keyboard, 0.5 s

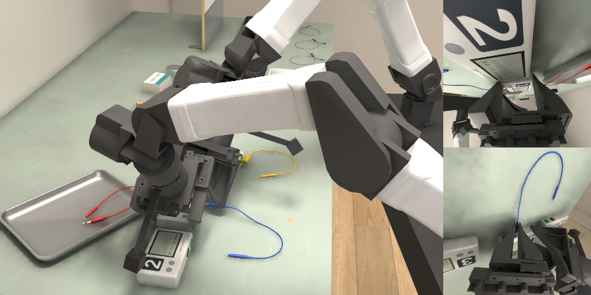R 4 517 701, -30 86 -41, -19 -48 -86, 6. L -72 525 657, 12 77 62, -97 -4 23, 60. Camera 542, 0 51 86, 100 -1 0

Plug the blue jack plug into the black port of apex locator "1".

R> f6 x6 L> x10
